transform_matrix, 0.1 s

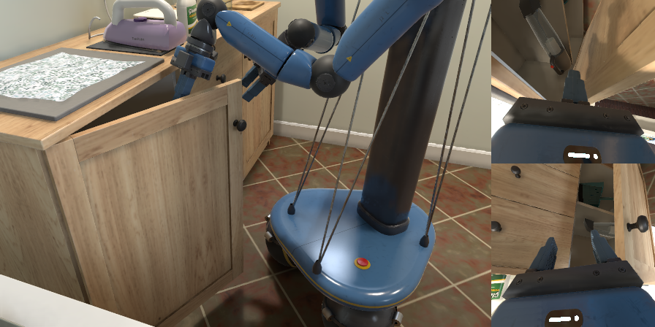R 296 -227 291, 55 -38 -75, 33 92 -23, 66. L 526 -135 331, 47 9 -88, -47 87 -16, 0. Camera 764 772 702, -36 -78 -52, -91 42 0
right matrix: -0.770 0.330 0.546 0.296 0.122 0.916 -0.382 -0.227 -0.626 -0.227 -0.746 0.291; gripper: 0.066
left matrix: -0.745 -0.469 0.474 0.526 -0.489 0.868 0.092 -0.135 -0.455 -0.163 -0.875 0.331; gripper: 0.000

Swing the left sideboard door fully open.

right matrix: -0.770 0.330 0.546 0.296 0.123 0.916 -0.382 -0.227 -0.626 -0.227 -0.746 0.290
left matrix: -0.744 -0.469 0.476 0.520 -0.487 0.868 0.096 -0.122 -0.458 -0.160 -0.874 0.329
